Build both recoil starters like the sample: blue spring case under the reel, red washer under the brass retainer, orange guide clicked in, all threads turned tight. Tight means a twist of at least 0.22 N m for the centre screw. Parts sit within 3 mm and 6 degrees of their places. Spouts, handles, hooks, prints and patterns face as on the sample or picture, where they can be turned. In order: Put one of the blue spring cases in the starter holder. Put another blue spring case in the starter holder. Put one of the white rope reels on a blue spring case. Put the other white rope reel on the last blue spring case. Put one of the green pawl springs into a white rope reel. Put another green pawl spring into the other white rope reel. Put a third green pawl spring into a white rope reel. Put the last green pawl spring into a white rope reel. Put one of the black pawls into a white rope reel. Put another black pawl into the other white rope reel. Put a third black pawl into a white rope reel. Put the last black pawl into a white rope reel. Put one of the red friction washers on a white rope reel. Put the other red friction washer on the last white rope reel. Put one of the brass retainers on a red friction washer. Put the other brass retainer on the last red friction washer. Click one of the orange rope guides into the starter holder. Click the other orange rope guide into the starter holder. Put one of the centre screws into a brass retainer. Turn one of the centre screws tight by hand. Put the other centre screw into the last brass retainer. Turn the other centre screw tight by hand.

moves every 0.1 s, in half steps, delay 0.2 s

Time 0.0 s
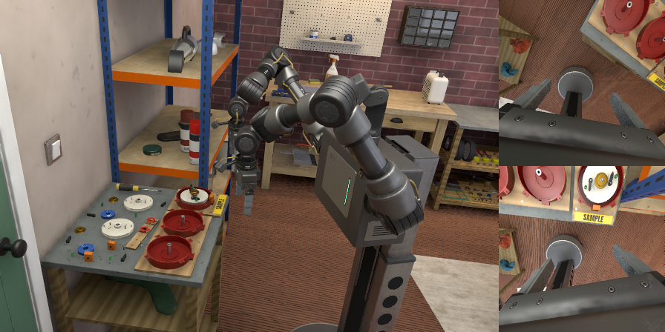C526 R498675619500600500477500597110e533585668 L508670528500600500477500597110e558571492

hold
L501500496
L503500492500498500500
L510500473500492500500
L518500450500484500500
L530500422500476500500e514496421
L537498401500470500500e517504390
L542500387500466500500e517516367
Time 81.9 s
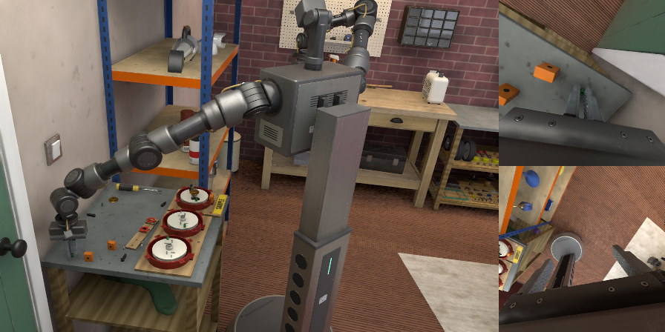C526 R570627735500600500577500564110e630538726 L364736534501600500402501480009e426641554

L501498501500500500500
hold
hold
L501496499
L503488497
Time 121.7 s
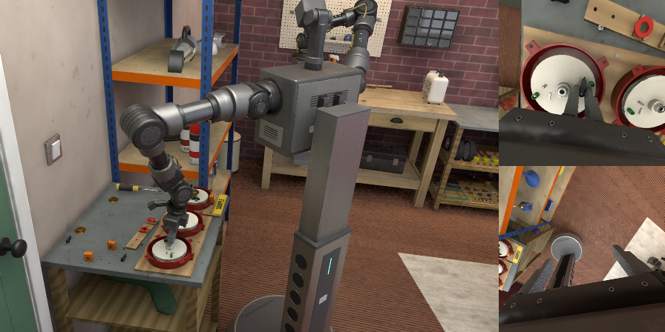C526 R570627735500600500577500564110e630538726 L447726549486599502513500599012e435605514

hold
L500498500
L500492500
L500478500500502500500
L499462499500504500500
L490458496499510499510
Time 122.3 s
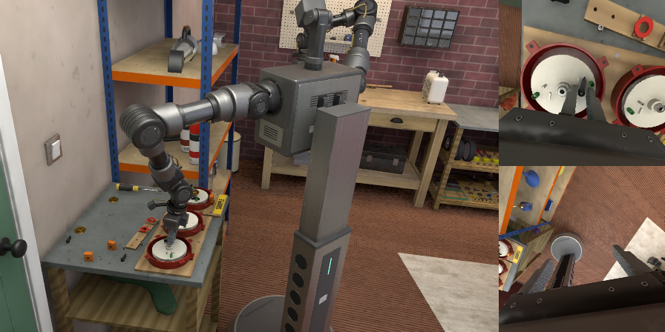C526 R570627735500600500577500564110e630538726 L447726549486599502513500599018e435604514

L480468492496522499500
L466482486494538497500
L452494480493556496500
L438498475492570494500
L432500472492578494500
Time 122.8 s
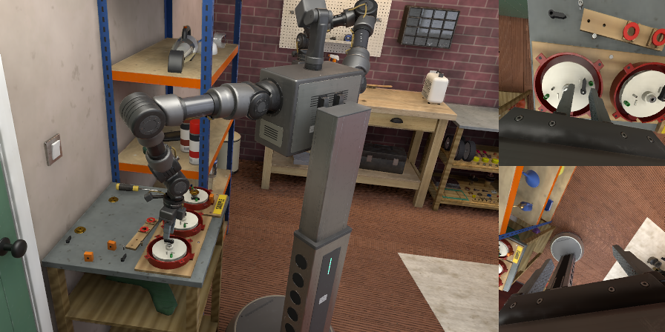C526 R570627735500600500577500564110e630538726 L444718547487599502526502596028e435596513

L429500469492582494500
L429500469492582494500
L429504469493582496500
L429510469494582494500
L433520470496580493500
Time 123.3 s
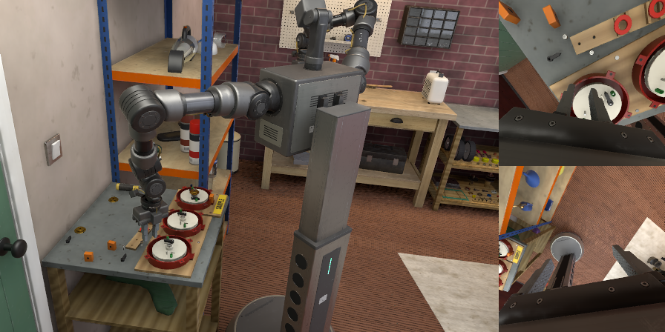C526 R570627735500600500577500564110e630538726 L428718541493600501578505562028e435591514

L436528473496574493500
L446534477497564494500
L456534482497550497500
L470528487499536499500
L482520493500522500500
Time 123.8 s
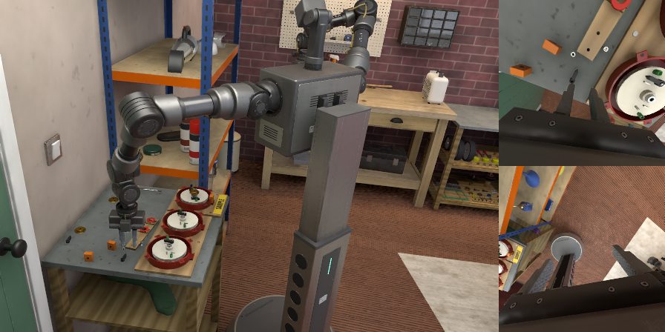C526 R570627735500600500577500564110e630538726 L412723534499600501600501504028e434597515

L490510496500512500500
hold
hold
L500500500
hold
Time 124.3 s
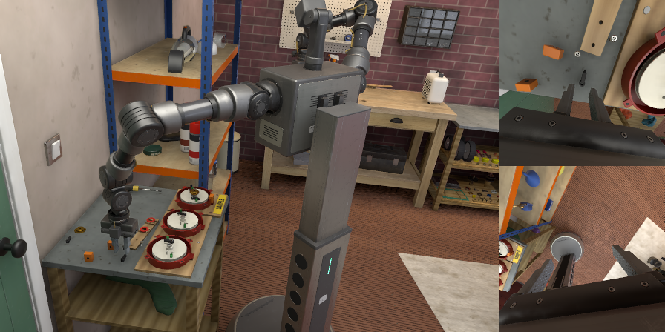C526 R570627735500600500577500564110e630538726 L408728532500600500599500486028e434603516

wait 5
L500502500
L501508501
L501518501
L503524500
L503528500
L501528501
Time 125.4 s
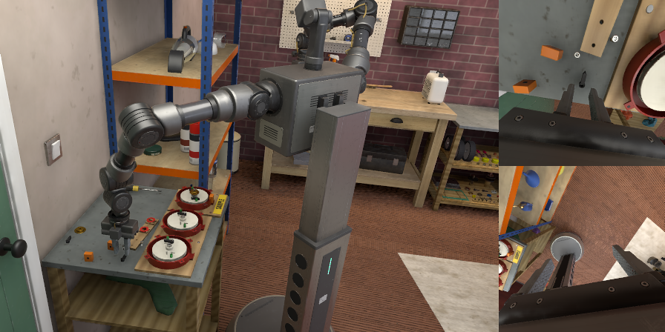C526 R570627735500600500577500564110e630538726 L408730532500600500599500486028e433605516

L500524500
L500520500
L500514500
L500510500
L500506500
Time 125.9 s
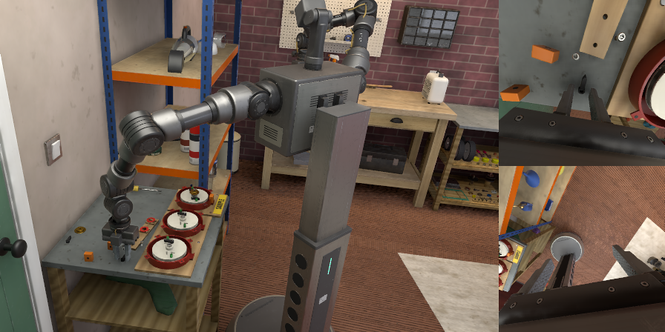C526 R570627735500600500577500564110e630538726 L408736532500600500599500486028e433610517

hold
hold
L500500500500502500482
hold
hold
hold
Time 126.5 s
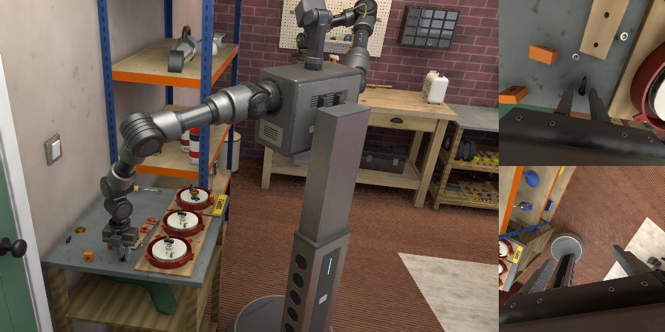C526 R570627735500600500577500564110e630538726 L408737532500600500599500485028e434612517

hold
hold
L500500500500498500497
hold
hold
L501494499500502500500
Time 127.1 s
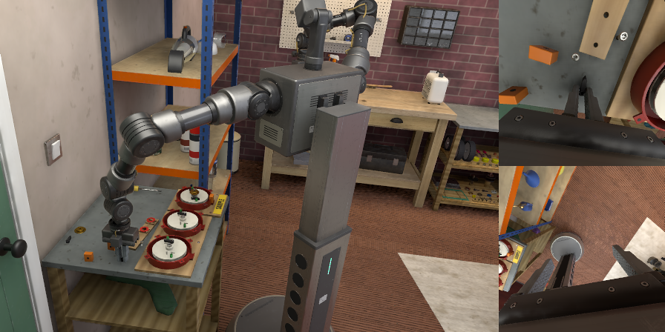C526 R570627735500600500577500564110e630538726 L408737532500600500599500486012e434612517

L503486500
L508468500500510500500
L518450501500520500500
L533432499500538500500
L548422500500554500500
L561426501500568500500e511414489
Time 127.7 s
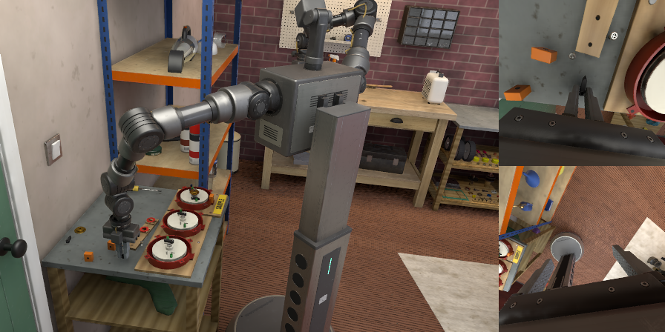C526 R570627735500600500577500564110e630538726 L409732532500600500598500480012e434606516

L568440500500576500500e514430489
L571462500500582500500
L572480498500584500500
L574496500501584499500
L572500501500584497500
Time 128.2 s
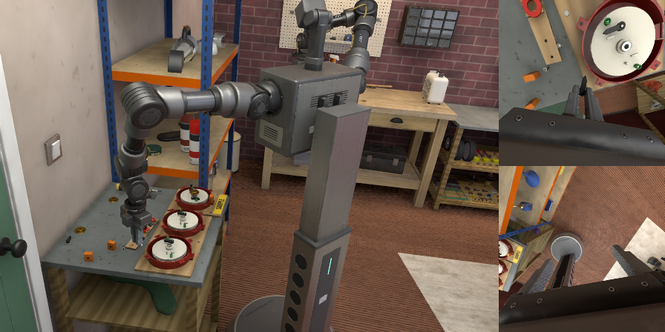C526 R570627735500600500577500564110e630538726 L423716532499600500573500431012e436588513

L568500500500578500500
L562500500500572500500
L551502500500558500500
L540508500500546500500
L525512500500532500500
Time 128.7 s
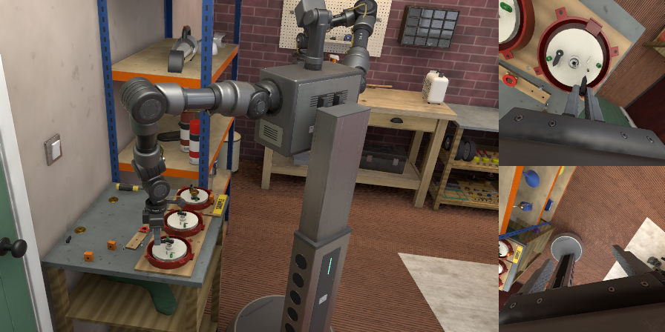C526 R570627735500600500577500564110e630538726 L440716532500600500515500401012e436586513

L516514499501520499500
hold
hold
L501500501
hold
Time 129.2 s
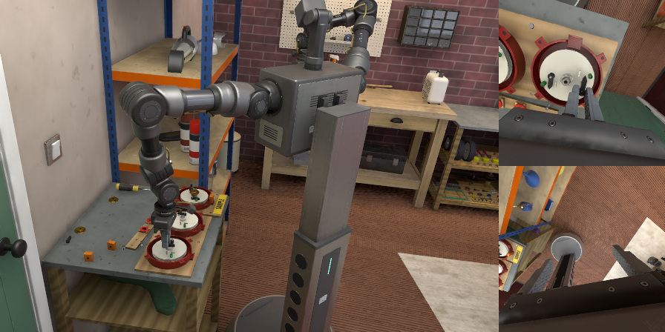C526 R570627735500600500577500564110e630538726 L446718532500600500490500401012e436588513

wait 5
L500504500499502501500
L500508500499504501500
L500514500500504500500
L501520499500504500500
L501524499
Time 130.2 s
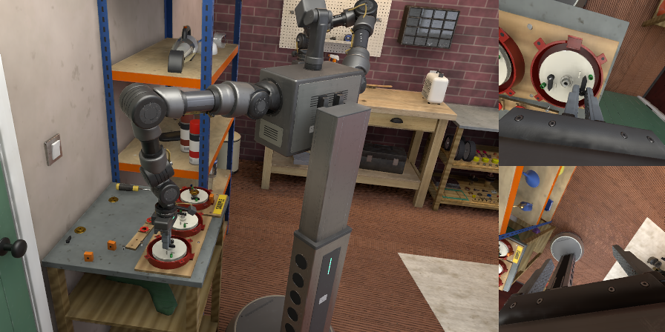C526 R570627735500600500577500564110e630538726 L446719532500600500488500401012e436589513

L500524500
L500518500
L500512500
L500508500
hold
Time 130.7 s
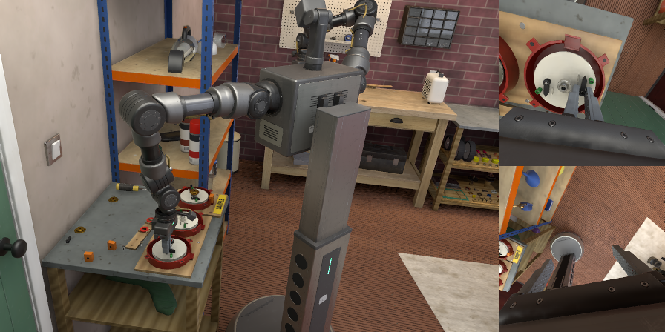C526 R570627735500600500577500564110e630538726 L446724532500600500487500401012e435594513

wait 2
L500504500
L500508500
L500510500
L500508500
L500506500
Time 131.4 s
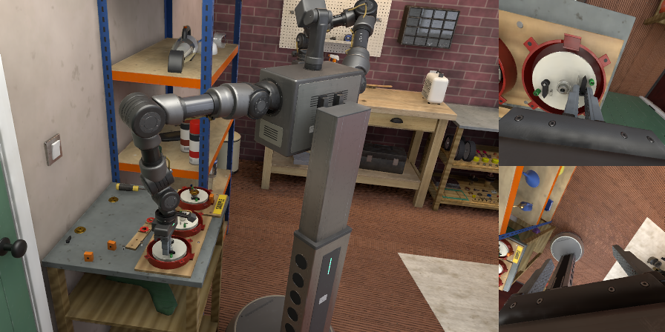C526 R570627735500600500577500564110e630538726 L446726532500600500487500401012e435596513

hold
hold
hold
L500500500500500500506
hold
hold
